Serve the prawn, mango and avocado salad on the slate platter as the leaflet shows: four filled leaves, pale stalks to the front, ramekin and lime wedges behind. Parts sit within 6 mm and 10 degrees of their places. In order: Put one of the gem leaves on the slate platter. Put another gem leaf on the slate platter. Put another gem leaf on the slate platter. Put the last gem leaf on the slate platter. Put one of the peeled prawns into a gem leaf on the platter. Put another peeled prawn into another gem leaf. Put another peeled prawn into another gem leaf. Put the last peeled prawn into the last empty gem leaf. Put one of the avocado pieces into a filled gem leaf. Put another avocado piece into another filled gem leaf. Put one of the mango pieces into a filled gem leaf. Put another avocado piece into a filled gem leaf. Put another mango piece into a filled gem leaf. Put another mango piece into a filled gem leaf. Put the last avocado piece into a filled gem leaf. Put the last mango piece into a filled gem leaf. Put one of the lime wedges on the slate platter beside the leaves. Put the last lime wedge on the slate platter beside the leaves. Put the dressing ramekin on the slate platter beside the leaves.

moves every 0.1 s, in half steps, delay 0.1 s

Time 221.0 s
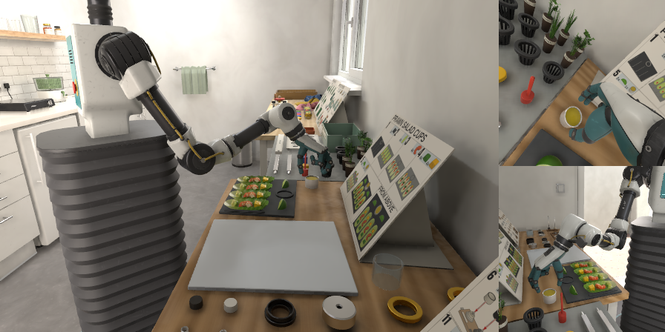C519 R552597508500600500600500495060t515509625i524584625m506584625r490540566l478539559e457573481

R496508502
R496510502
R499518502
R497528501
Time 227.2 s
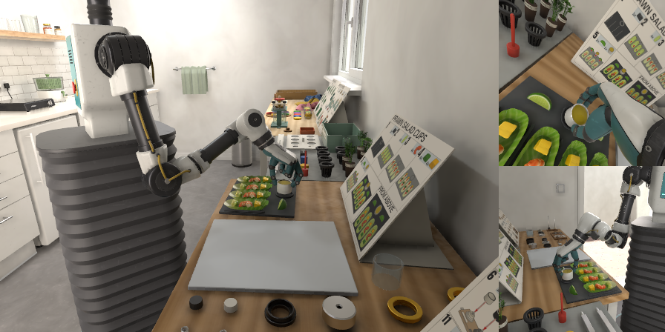C519 R525598488499600500598501483041t514518624i525573625m506574625r489543555l478542551e435582461

R500498500
R503502499
R503506499499500497500
R500510500
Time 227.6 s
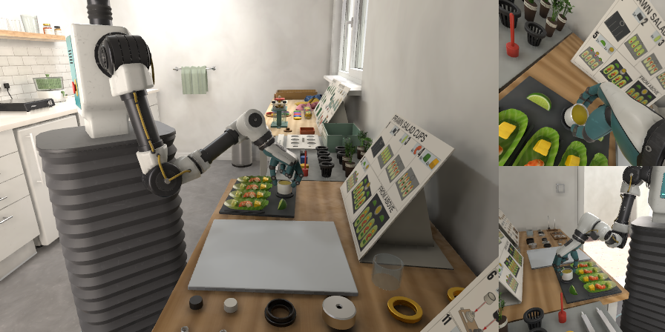C519 R526599487500600500598500483041t515518624i525573625m506574625r489543555l478542551e435582460

R499512502
R499508502500500500500
R499506502
R500504500
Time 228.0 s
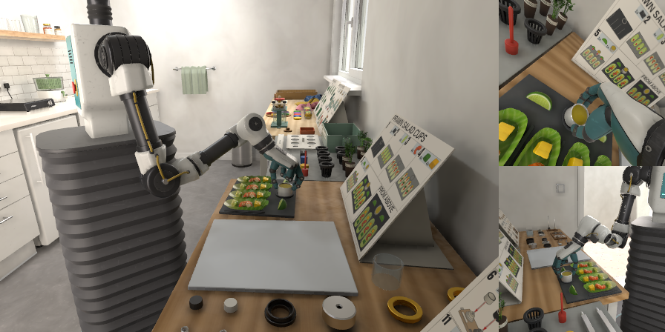C519 R526601487500600500598500483041t515518624i525573625m506574625r489543555l478542551e434582460

R498504499
hold
hold
Rt501510499i499496500m500496499
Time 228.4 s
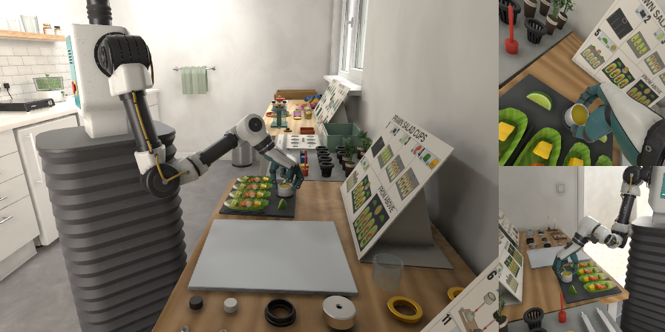C519 R526602487501600500598499483042t515517624i525573625m506573625r489543555l478542551e434582460

Rt500504500i500498500m500498500
Rt500499500i500501500m500501500
Rt500497500i500503500m500503500
Rt500495500i500505500m500505500
Rt500493500i499509500m500508500r500499502l500499501
Rt500497500i499507500r500498506l501498505
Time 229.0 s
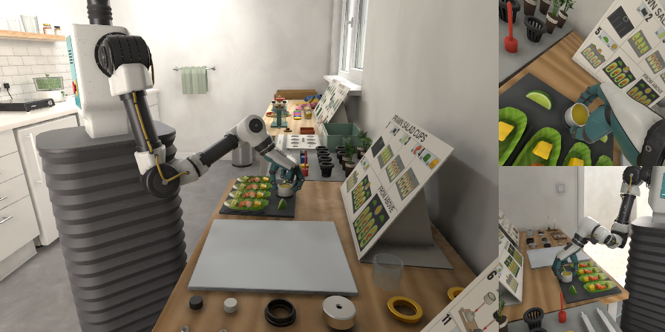C519 R526603487500600500598500483052t515512624i525578625m507578625r490543556l478541551e433582460

Ri499504500r500498504l501499504
Rr500498507l501499506
R499496502
Rr500499505l501499504
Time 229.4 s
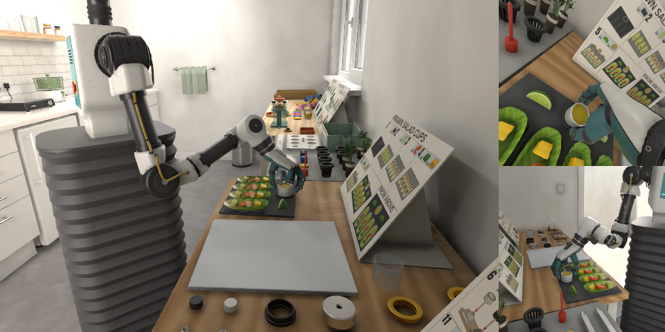C519 R526603487500600500598500483057t515511624i524582625m507582625r490540563l478539557e433582460

R499490502l500500502
R499484502
R499474502
R497466501
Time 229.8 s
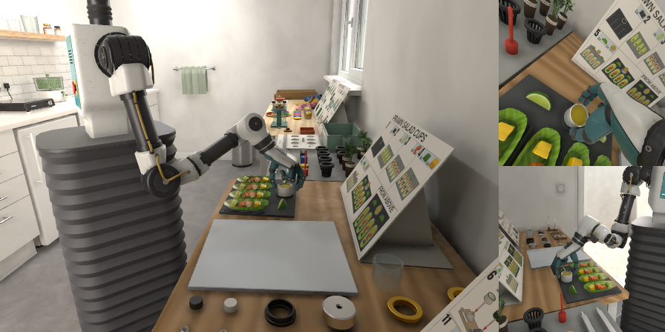C519 R526600487500600500598500483057t515511624i524582625m507582625r490540566l478539559e434582460

R498446496
R497426489
R494412471
R491408453
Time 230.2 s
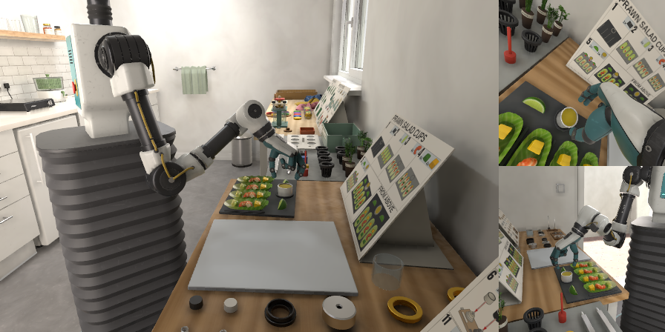C519 R526587484501600500598499483057t515511624i524582625m507582625r490540566l478539559e441580457

R490420447
R491436453
R494462471
R496482491
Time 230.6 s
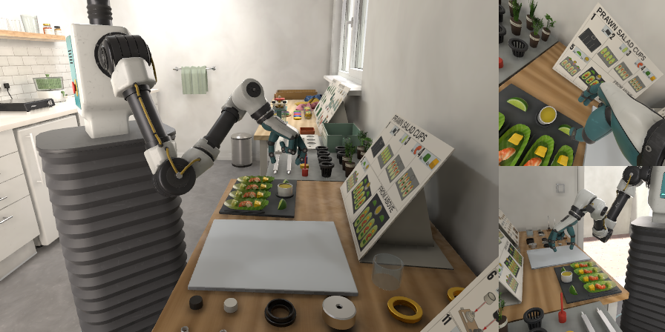C519 R525574475501600500598499483057t515511624i524582625m507582625r490540566l478539559e449573439

hold
hold
hold
hold
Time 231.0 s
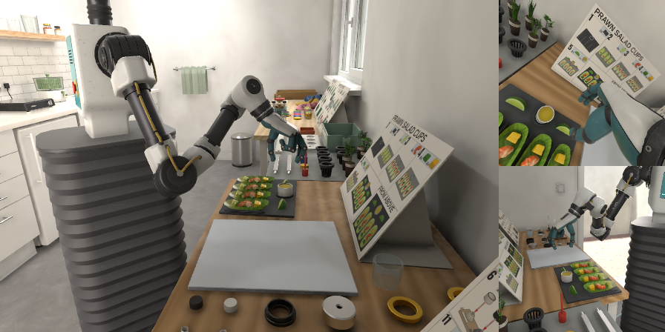C519 R524574475500600500598500483057t515511624i524582625m507582625r490540566l478539559e449573439

hold
R501498503
R501500503
hold
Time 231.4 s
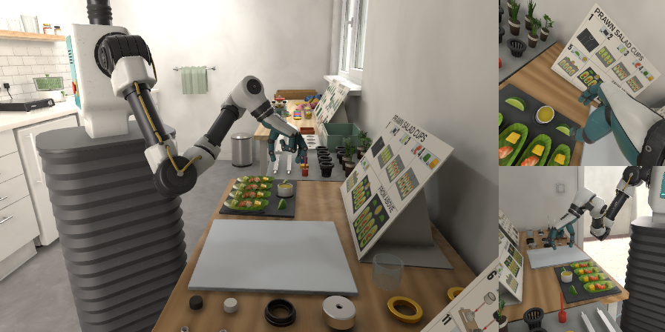C519 R525574475500600500598500483057t515511624i524582625m507582625r490540566l478539559e450573439

hold
hold
hold
hold
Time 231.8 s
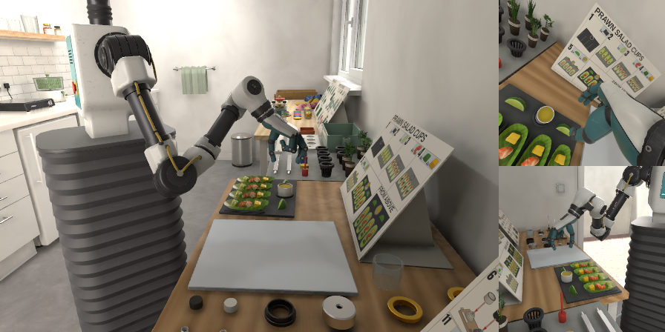C519 R525574475500600500598500483057t515511624i524582625m507582625r490540566l478539559e449573439

hold
hold
hold
hold
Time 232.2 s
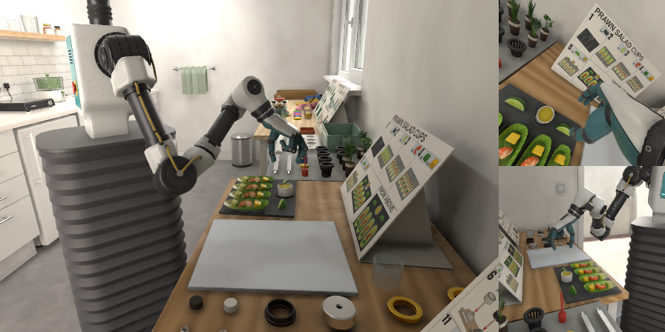C519 R525574475500600500598500483057t515511624i524582625m507582625r490540566l478539559e449573439

done
